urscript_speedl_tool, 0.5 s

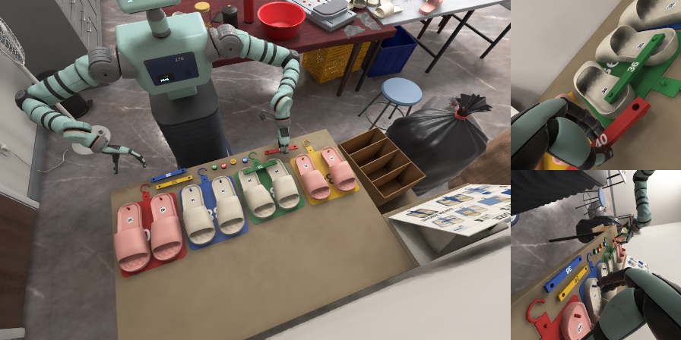R -478 789 466, 18 84 -51, 94 0 33, 81, tips 12 -13 102, 18 92 103, 4 92 104. L 117 873 614, 0 100 0, -25 0 97, 14, tips 13 -26 104, 18 -52 105, 3 -52 105. Base. Camera 1715, 0 86 50, 100 0 0

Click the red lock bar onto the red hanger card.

speedl(in_tool([0.000, 0.000, 0.000, 0.00, 0.00, 0.00]), a=5) # right
rq_move(0) # right
set_thumb([0.000, 0.000, 0.000]) # right
set_index([0.000, 0.000, 0.000]) # right
set_middle([0.000, 0.000, 0.000]) # right
speedl(in_tool([0.143, -0.036, -0.111, 0.00, 0.01, -0.04]), a=5) # left
rq_move(254) # left
set_thumb([0.000, 0.000, 0.000]) # left
set_index([0.000, 0.000, 0.000]) # left
set_middle([0.000, 0.000, 0.000]) # left
set_base([0.000, 0.000, 0.000])
